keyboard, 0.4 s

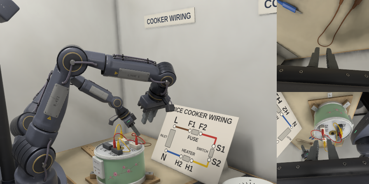R 14 308 1115, -31 83 47, -83 1 -56, 20. L -41 527 1628, 49 87 9, -19 0 98, 17. Base. Camera 606, -1 17 98, 100 7 0

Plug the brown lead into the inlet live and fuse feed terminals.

L> d14 f55 s5
